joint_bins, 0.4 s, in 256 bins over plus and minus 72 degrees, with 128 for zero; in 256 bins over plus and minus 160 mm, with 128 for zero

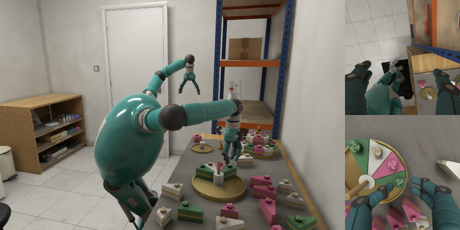R joints 112 113 -81 116 107 -88 -7, 398 -429 108, 1 0 -100, 82 58 1, 35, tips 0 -27 145, 12 26 146, -12 26 146. L joints 148 94 -84 106 -57 113 12, 394 316 295, 0 1 -100, 80 -60 0, 126, tips 0 75 145, 12 -74 147, -12 -74 147. Torso joints 397. Base. Camera -10 -1277 541, 17 95 -25, 98 -17 -1

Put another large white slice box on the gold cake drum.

137 103 122 114 126 127 137 73 128 128 128 128 128 128 128 128 128 128 128 128 128 128 128 128 255 128 128 128 128 128 128 128 128 128 128 128 128 128
